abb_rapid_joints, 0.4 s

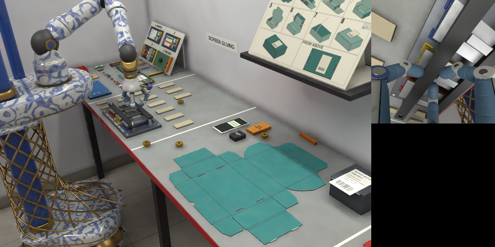R joints -15 64 -63 128 83 54 75, 338 -212 52, 0 1 -100, -100 -2 0, 26, tips 0 -25 133, 17 10 132, -17 9 132. Torso joints 559. Base. Camera -224 -1746 808, 41 78 -47, 86 -50 -7
MoveAbsJ [-14.9,63.8,-62.7,127.8,82.7,54.0,75.2], vmax, fine, tool0;
g_MoveTo 26.3;
Set_thumb [0.0,-25.1,132.7];
Set_index [16.9,9.7,132.0];
Set_middle [-16.5,9.3,132.4];
Set_torso [558.6];
Set_base [0.0,0.0,0.0];

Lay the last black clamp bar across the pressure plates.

MoveAbsJ [-13.6,65.4,-60.3,127.1,85.2,53.0,73.9], vmax, fine, tool0;
g_MoveTo 22.8;
Set_thumb [0.0,-22.1,130.9];
Set_index [16.7,7.9,131.1];
Set_middle [-16.2,6.9,131.2];
Set_base [0.1,0.0,0.0];
